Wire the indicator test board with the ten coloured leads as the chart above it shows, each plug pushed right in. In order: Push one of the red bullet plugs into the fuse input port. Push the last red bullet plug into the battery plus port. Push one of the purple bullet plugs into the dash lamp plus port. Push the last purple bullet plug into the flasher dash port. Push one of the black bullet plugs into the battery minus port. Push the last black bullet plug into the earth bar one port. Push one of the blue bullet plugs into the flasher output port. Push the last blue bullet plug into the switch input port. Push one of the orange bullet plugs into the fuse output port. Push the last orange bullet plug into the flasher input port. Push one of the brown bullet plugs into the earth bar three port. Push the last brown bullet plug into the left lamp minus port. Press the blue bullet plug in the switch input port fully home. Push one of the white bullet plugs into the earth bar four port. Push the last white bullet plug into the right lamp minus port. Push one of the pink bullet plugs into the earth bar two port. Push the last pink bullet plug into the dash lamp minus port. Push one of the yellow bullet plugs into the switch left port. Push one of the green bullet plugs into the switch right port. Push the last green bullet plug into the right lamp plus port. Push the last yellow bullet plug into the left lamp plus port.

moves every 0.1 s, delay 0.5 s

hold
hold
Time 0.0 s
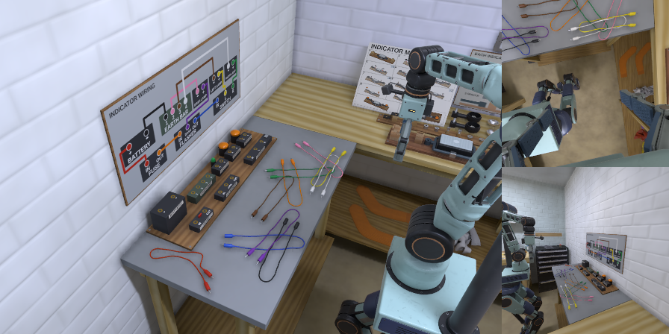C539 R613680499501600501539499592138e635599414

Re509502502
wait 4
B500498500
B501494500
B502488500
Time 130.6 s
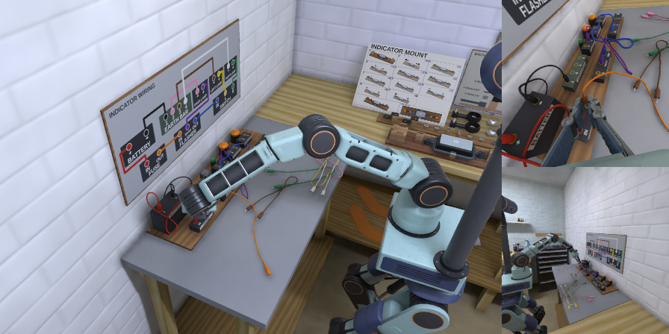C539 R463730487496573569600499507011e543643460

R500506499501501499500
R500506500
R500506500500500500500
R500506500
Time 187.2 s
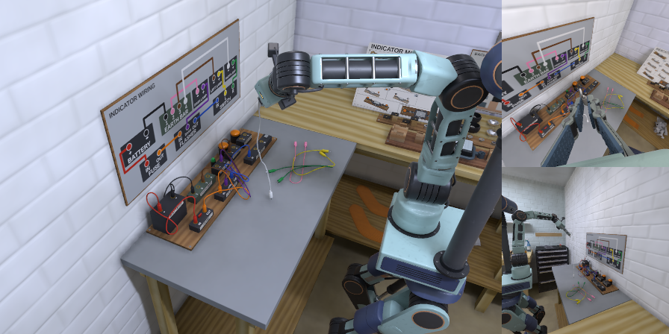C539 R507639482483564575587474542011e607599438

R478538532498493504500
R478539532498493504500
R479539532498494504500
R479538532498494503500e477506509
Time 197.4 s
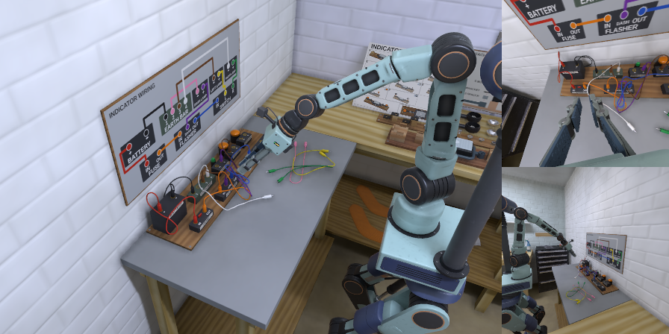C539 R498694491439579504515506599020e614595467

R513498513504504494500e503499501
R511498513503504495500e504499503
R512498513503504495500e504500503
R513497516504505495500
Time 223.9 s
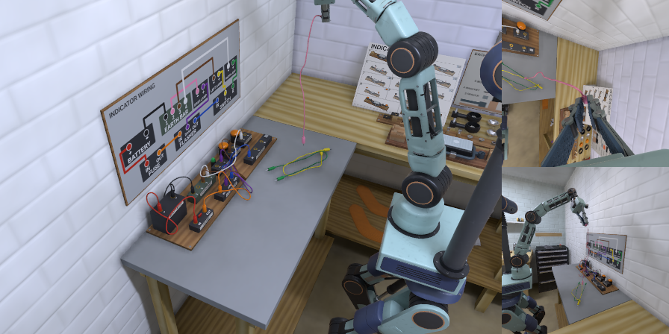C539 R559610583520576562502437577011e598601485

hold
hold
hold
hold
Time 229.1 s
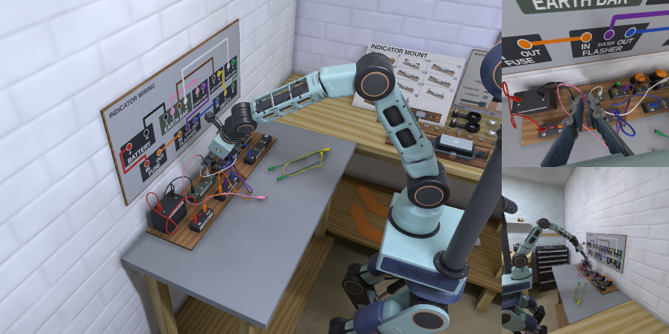C539 R461713513449579533542489590011e572611475

R499506502
hold
hold
hold
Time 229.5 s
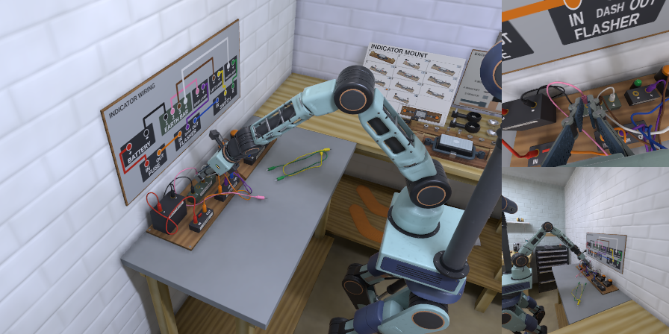C539 R457727515438573529543500590011e562619470

hold
R501504499501500503500
R502505498502499505500
R500503499
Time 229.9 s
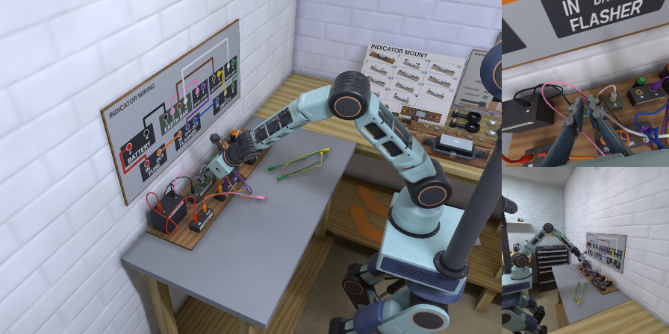C539 R457729516439573530543500590011e561620469

R500504500
R500506501
R500507500
R501512499500500499500
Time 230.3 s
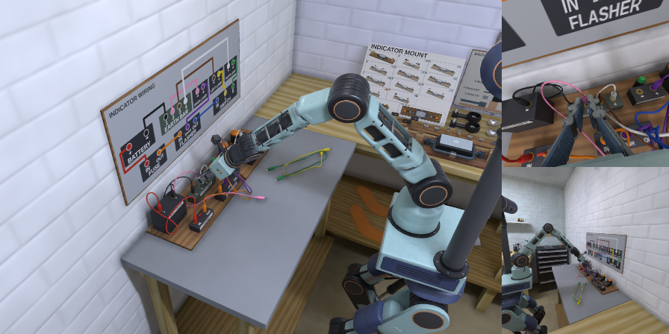C539 R458731515435570530542501591011e559621463

R502518499499500498500
R502522499498501496500
R502518499498500496500
R503518498
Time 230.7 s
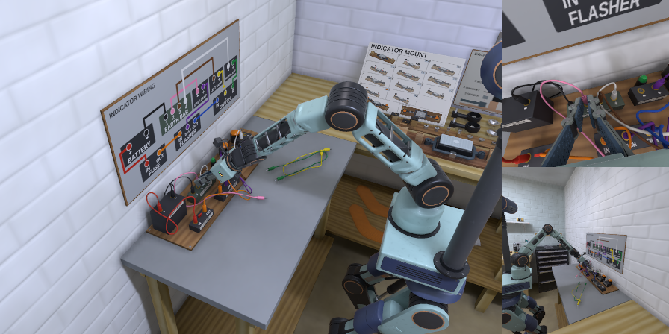C539 R458732515435570530543501590011e557623460

R503517499
R501508499500500498500
R499500500501500500500
R499498500
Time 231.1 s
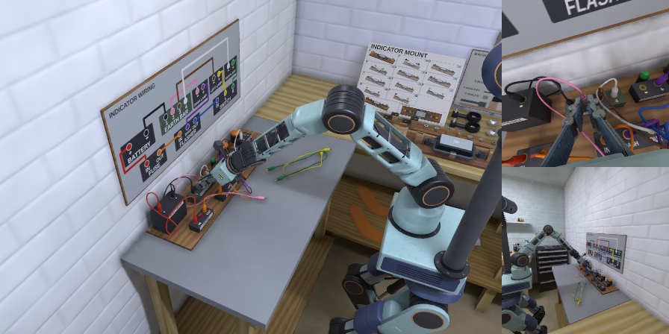C539 R458735515435570530543501590011e555625461

R499497501
hold
hold
R499498500500500501510
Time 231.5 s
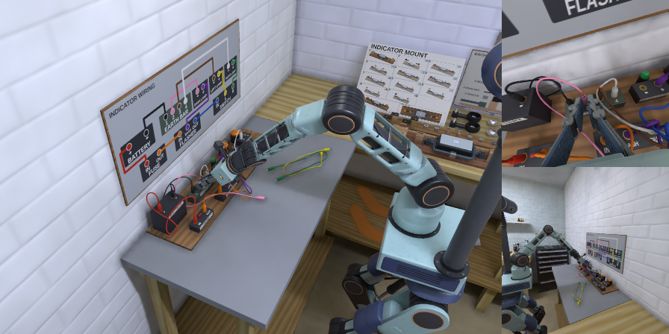C539 R458735515435570530543500590011e556625459

R500499500500500501509
R503498499
R507495497
R512486494
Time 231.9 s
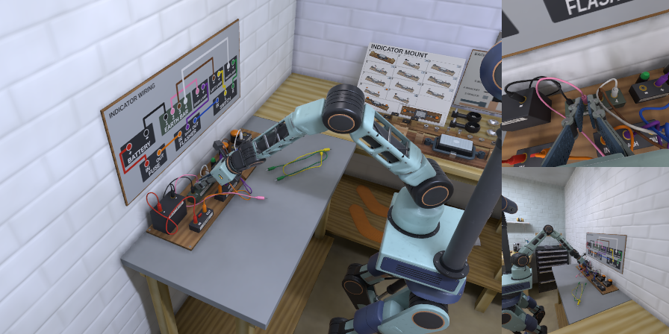C539 R458735515436570530543501590011e556624461

R517481492
R515482493499499496500
R511485496499498492500
R507483499499498491500
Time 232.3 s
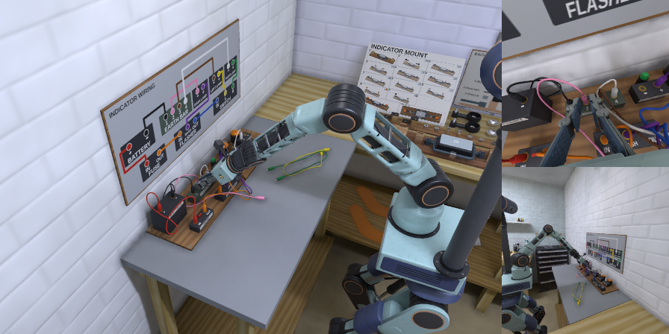C539 R459732515435570530543501590020e557623460

R507480498499497491508
R507474497498495489500
R508470496497494486500
R511467496496493484500
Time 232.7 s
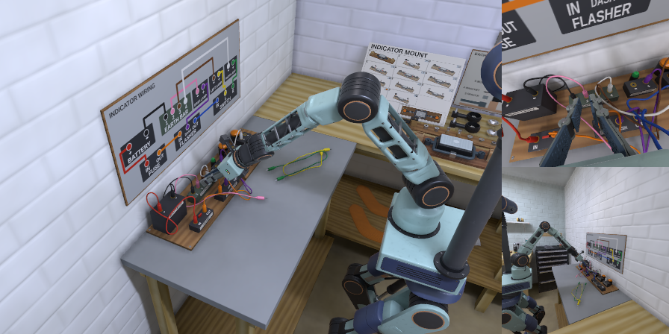C539 R465724512440574528541498591020e566614465

R516467495496493483500
R523474497496493483500
R530483499496493482500
R535495501496493482500
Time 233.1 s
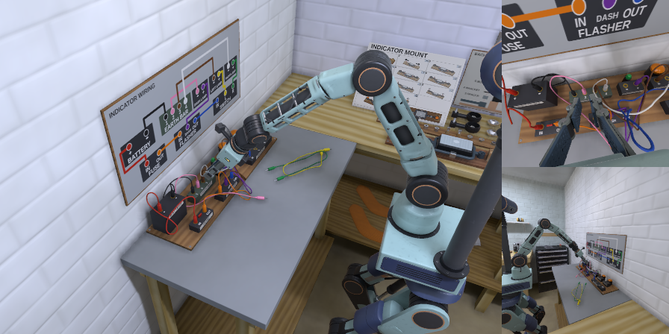C539 R468712511452584524534493594020e577610484

R535505501497493483500
R533513501497493483500
R531518502497494482500
R528523503497494482500
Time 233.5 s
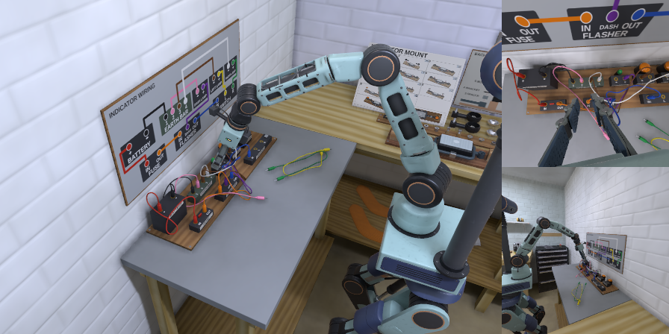C539 R477702511470594517523490597028e582609489

R524526502498493483500
R521529501498493483500
R519532501498493482500
R516534502498493482500
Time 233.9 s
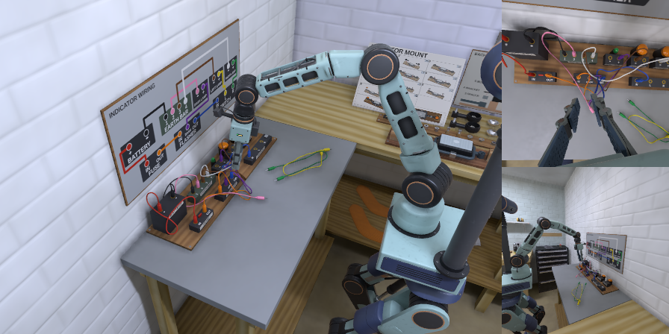C539 R492706512493599512511489599028e580611493

R513534501498494483500
R510532500498494483500
R506528500498493483500
R502521500498494486500
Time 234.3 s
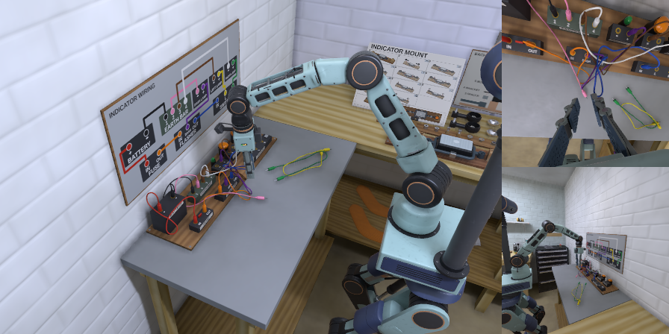C539 R502718513517598509498491600028e571619497

R501514500498496489500
R501507501499498494500
R500503500500499498500
hold
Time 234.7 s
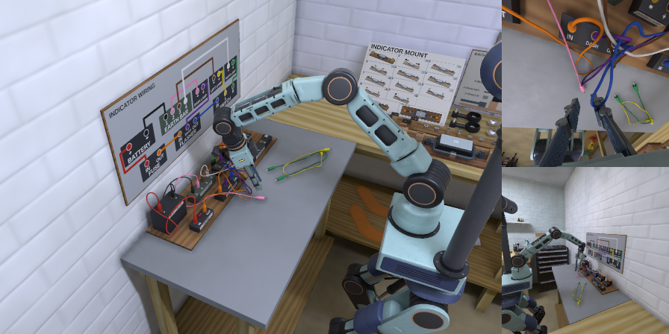C539 R506733513543590509485497599028e558634499

hold
R500509500500500500494
R500516499
R500518499
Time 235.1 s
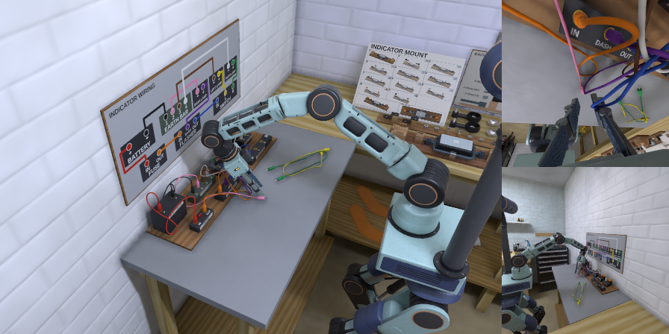C539 R506736513550586509482500598028e552642499

R500513500
R500509500
R500506500
hold
